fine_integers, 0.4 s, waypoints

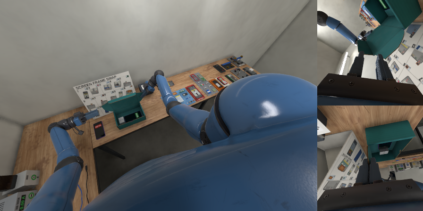R 641 -193 144, 5 70 -71, -100 8 0, 6. L 616 156 203, 7 -99 -12, 84 13 -53, 32. Base. Camera 92 -35 835, 48 -28 -83, -50 -87 0
64132,-19323,14408,-16828,18200,6956,649,61595,15630,20259,8815,17408,-14763,3186,0,0,0

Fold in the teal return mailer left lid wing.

64139,-19318,14359,-16838,18196,6952,471,63119,16229,19974,12215,17623,-12614,2886,-8,9,2
